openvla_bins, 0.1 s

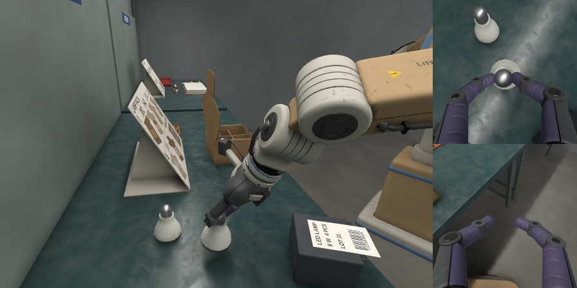R 403 -172 1064, -54 37 76, 72 -26 64, 30, tips 0 -24 146, 0 23 147. L 10 139 480, -38 64 67, 71 -26 65, 20, tips 0 16 145, 0 -20 146. Base. Camera 422, 2 -92 -39

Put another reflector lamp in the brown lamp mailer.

128 128 128 128 128 128 59 128 128 128 128 128 128 132 119 144 134 123 131 10 128 128 128 128 128 128 128 128 128
